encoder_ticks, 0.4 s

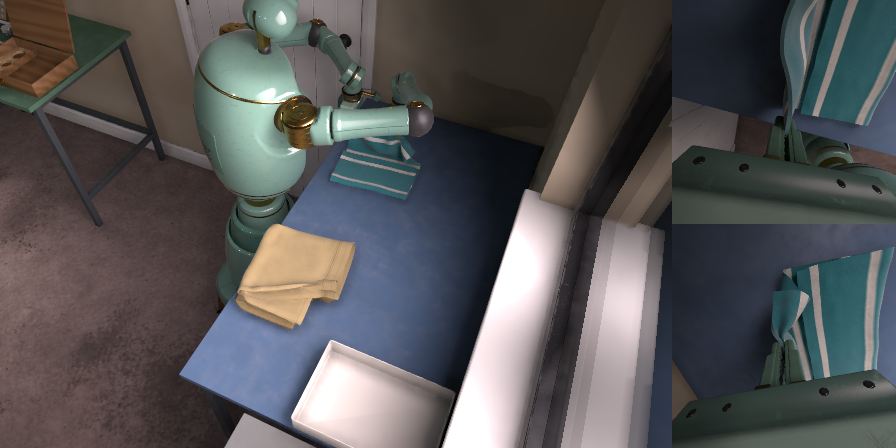R joints 107 35 -112 104 -112 86 -88, 478 -157 107, 0 0 -100, -76 -65 1, 5. L joints 87 8 -90 108 115 -113 86, 363 -31 106, 0 0 -100, -77 -64 0, 3. Torso joints 297. Base. Camera -404 -1280 1338, 31 55 -77, 87 -49 0
3265,2446,779,3231,769,3026,1049,5,3034,2143,1027,3280,3354,765,3031,3,297,0,0,2048

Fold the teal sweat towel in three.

3278,2486,772,3280,761,3030,1056,6,3046,2119,1018,3289,3361,770,3062,0,297,0,0,2048
